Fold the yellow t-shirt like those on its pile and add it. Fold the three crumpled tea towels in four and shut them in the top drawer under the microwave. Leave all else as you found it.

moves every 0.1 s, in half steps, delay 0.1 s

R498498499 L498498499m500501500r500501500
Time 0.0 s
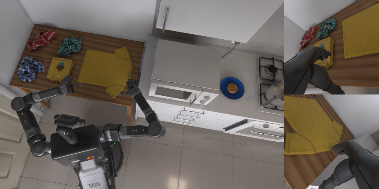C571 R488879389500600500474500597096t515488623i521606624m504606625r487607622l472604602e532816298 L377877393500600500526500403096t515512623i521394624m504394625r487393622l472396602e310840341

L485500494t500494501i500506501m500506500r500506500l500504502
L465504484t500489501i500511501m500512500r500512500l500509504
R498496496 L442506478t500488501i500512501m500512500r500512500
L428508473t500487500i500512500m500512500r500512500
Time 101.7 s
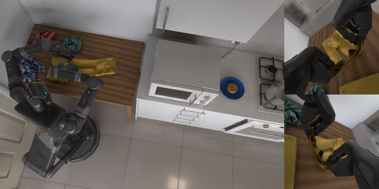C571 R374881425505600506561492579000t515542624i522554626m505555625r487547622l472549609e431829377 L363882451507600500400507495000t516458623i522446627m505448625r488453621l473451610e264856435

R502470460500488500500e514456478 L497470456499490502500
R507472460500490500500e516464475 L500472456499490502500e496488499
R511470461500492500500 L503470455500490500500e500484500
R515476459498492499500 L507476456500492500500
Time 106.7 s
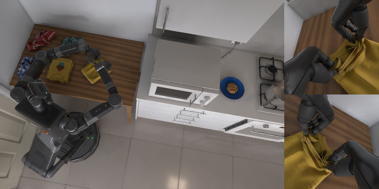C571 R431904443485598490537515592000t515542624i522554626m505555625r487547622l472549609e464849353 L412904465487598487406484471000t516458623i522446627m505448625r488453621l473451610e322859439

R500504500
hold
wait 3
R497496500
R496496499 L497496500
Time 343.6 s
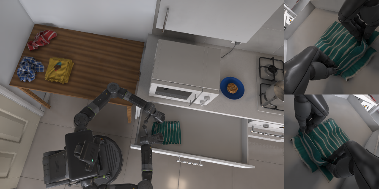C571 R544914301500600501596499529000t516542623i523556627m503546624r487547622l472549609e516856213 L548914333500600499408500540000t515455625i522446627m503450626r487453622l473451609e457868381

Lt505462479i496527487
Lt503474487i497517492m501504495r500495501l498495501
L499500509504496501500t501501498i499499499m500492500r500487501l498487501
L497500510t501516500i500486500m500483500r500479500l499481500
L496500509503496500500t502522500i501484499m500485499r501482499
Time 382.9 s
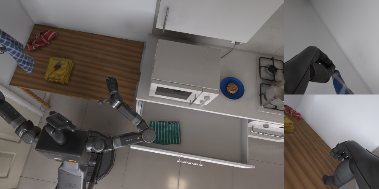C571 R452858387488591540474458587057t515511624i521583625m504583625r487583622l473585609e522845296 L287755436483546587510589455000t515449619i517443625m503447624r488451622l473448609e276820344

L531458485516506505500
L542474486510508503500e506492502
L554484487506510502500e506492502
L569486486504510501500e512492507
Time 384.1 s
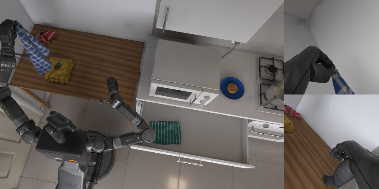C571 R452858387488591540474458587057t515511624i521583625m504583625r487583622l473585609e522845296 L333745428498535594501594465000t515449619i517443625m503447624r488451622l473448609e288813351

L581498485500508500500
R498500499503496502500 L575502488498508499500
R496502499506494502500 L573506491497506500500
R494504498509492504500 L569510494497506500500
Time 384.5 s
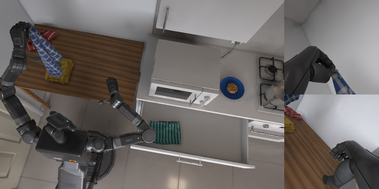C571 R452858387487590541473456586057t515511624i521583625m504583625r487583622l473585609e522846296 L350745425503535594499594465000t515449619i517443625m503447624r488451622l473448609e296809354

R493504500511490505500 L568514495497506500500e533490509
R493504500511488505500 L565518496497506500500
R493504500511486505500 L564520497497506500500
R493506500512486507500 L559522501
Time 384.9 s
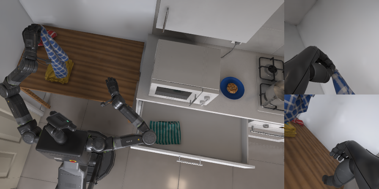C571 R451859387481586547468450580057t515511624i521583625m504583625r487583622l473585609e523848293 L365749425506537593497593463000t515449619i517443625m503447624r488451622l473448609e303808356

R492506501514486508500 L558522502498504499500
R490506500514486508500 L556524501497506500500
R490506500514484508500 L552524501e526502509
R490506500512484507500 L549524501499504502500e522500507
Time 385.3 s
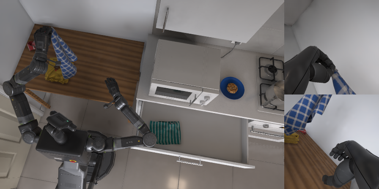C571 R449861388471580552463440571057t515511624i521583625m504583625r487583622l473585609e524850289 L378754425510539592496592461000t515449619i517443625m503447624r488451622l473448609e311808359

R490506500512486507500 L546524501498504499500
R493504500511488505500 L542524503498504499500
R493504500511490505500 L542526503497504500500
R493504500509490504500 L539522504
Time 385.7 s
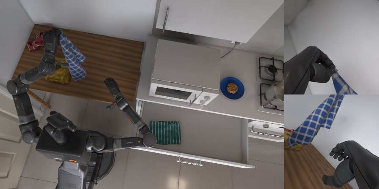C571 R447862389462574555459433562057t515511624i521583625m504583625r487583622l473585609e524851287 L388760426512540591494592461000t515449619i517443625m503447624r488451622l473448609e316809361

R493504500508492503500 L533520502500504500500
R496500499506496502500 L517512500500502500500
R496498499
hold
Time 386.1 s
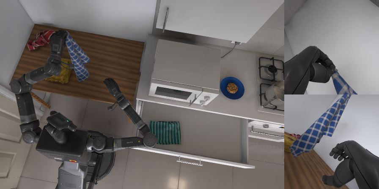C571 R447863389458571557458429557057t515511624i521583625m504583625r487583622l473585609e524851286 L394764427513541590493591460000t515449619i517443625m503447624r488451622l473448609e320810363

hold
hold
hold
hold
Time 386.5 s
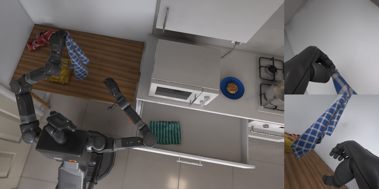C571 R446863389458571557458429557057t515511624i521583625m504583625r487583622l473585609e524851286 L394763427513541590494591460000t515449619i517443625m503447624r488451622l473448609e320810363

L494498498
hold
hold
hold
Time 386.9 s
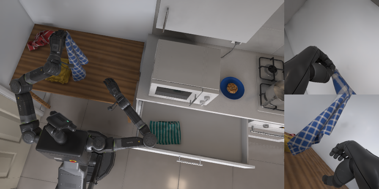C571 R446863389458571557458429557057t515511624i521583625m504583625r487583622l473585609e524851286 L393763427513541590494591460000t515449619i517443625m503447624r488451622l473448609e320810363

hold
hold
hold
hold
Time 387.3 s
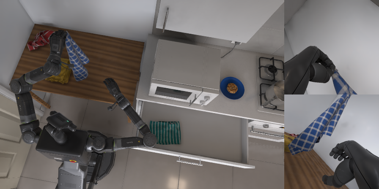C571 R446863389458571557458429557057t515511624i521583625m504583625r487583622l473585609e524851286 L393763427513541590493591460000t515449619i517443625m503447624r488451622l473448609e320810363

hold
hold
hold
hold
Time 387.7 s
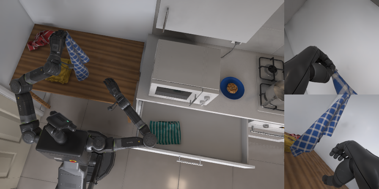C571 R446863389458571557458429557057t515511624i521583625m504583625r487583622l473585609e524851286 L393763427513541590493591460000t515449619i517443625m503447624r488451622l473448609e320810363

hold
hold
hold
hold
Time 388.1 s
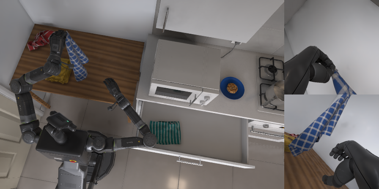C571 R446863389458571557458429557057t515511624i521583625m504583625r487583622l473585609e524851286 L393763427513541590493591460000t515449619i517443625m503447624r488451622l473448609e320810363

hold
hold
hold
hold
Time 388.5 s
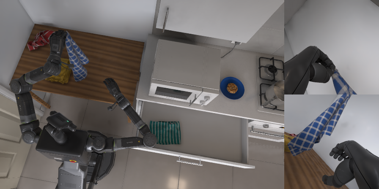C571 R446863389458571557458429557057t515511624i521583625m504583625r487583622l473585609e524851286 L393763427513541590493591460000t515449619i517443625m503447624r488451622l473448609e320810363

hold
hold
hold
hold
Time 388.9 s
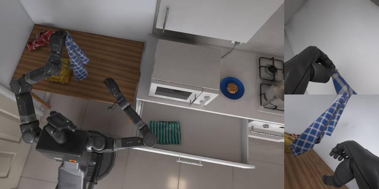C571 R446863389458571557458429557057t515511624i521583625m504583625r487583622l473585609e524851286 L393763427513541590493591460000t515449619i517443625m503447624r488451622l473448609e320810363

hold
hold
hold
hold
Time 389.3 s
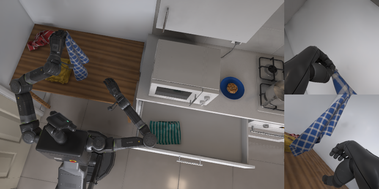C571 R446863389458571557458429557057t515511624i521583625m504583625r487583622l473585609e524851286 L393763427513541590493591460000t515449619i517443625m503447624r488451622l473448609e320810363

hold
hold
hold
hold
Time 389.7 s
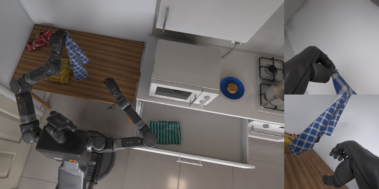C571 R446863389458571557458429557057t515511624i521583625m504583625r487583622l473585609e524851286 L393763427513541590493591460000t515449619i517443625m503447624r488451622l473448609e320810363

hold
hold
hold
hold
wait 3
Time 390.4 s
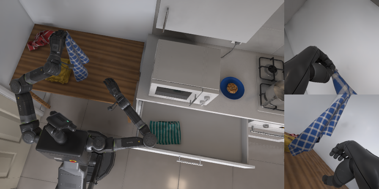C571 R446863389458571557458429557057t515511624i521583625m504583625r487583622l473585609e524851286 L393763427513541590493591460000t515449619i517443625m503447624r488451622l473448609e320810363

hold
hold
hold
hold
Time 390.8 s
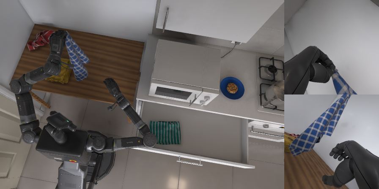C571 R446863389458571557458429557057t515511624i521583625m504583625r487583622l473585609e524851286 L393763427513541590493591460000t515449619i517443625m503447624r488451622l473448609e320810363

hold
hold
hold
hold
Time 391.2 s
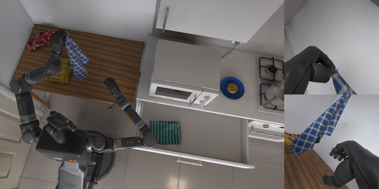C571 R446863389458571557458429557057t515511624i521583625m504583625r487583622l473585609e524851286 L393763427513541590493591460000t515449619i517443625m503447624r488451622l473448609e320810363

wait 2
R498496499499500502500 L496498495500502500500
R498496499497498500500 L496498495500504500500
R498494499496498502500 L495498494500506500500
R497494498494500501500 L493496492500508500500
R497492498493500502500 L493496490500510500500
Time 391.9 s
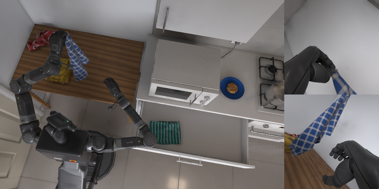C571 R447863389457571556458430558057t515511624i521583625m504583625r487583622l473585609e524851287 L394764427516541590492591460000t515449619i517443625m503447624r488451622l473448609e318811363

R496490499492500504500 L491498489500510500500
R497490500492500504500 L492498487500512500500
R497490500489500505500 L492498487498514499500
R500490500489500505500 L491498486498516499500
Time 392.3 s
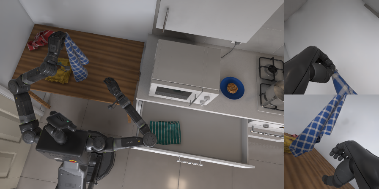C571 R446861389455573552460432562057t515511624i521583625m504583625r487583622l473585609e524851288 L393763425522541589489591461000t515449619i517443625m503447624r488451622l473448609e315812363

R498490499486500505500 L490498483500518500500
R497490500486500505500 L489496482500520500500e469508495
R494488501485500507500 L490496480500520500500
R497486500485500507500 L490496480500522500500
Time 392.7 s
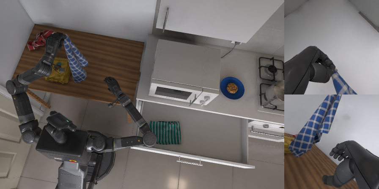C571 R446860389453576545463437568057t515511624i521583625m504583625r487583622l473585609e524850289 L392763422533541585484591462000t515449619i517443625m503447624r488451622l473448609e310815363

R497486500485500507500 L491498481499524502500
R497486500482498507500 L490498480499524502500
R497486500481498509500 L488498479500524500500
R496486499481500509500 L488498479498526499500
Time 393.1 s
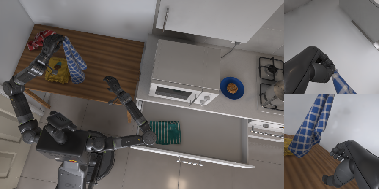C571 R446858389449578536465443575057t515511624i521583625m504583625r487583622l473585609e523850292 L391763418546542578478591464000t515449619i517443625m503447624r488451622l473448609e304817362

R496486502482500507500 L488498479497526500500
R496486502482500507500 L491498479499526502500
R496486502481500509500e497486515 L489498477500528500500
R494486501479500509500e497486515 L490498476500530500500
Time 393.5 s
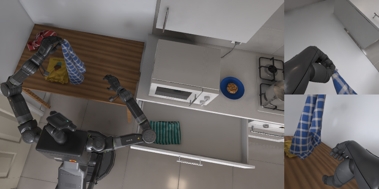C571 R445856389444579525468451581057t515511624i521583625m504583625r487583622l473585609e523849295 L390763414559543568471590468000t515449619i517443625m503447624r488451622l473448609e299820361

R494484501479498509500 L490496476499530502500
R494488501479498509500 L490498476499530502500
R496488502480500510500 L491498479497530500500
R496486502481498509500 L492498477498530499500
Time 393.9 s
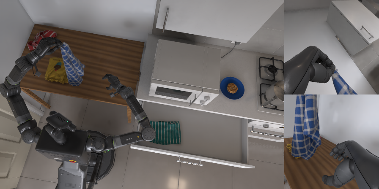C571 R444853389438578512470462588057t515511624i521583625m504583625r487583622l473585609e522847299 L389763408572544554464590475000t515449619i517443625m503447624r488451622l473448609e296823361

R496486502483496510500 L492496474500530500500
R494486501485496511500 L492498474502530501500
R493488500486496512500 L493498475500530503500
R493488500487494511500 L496500475500530503500
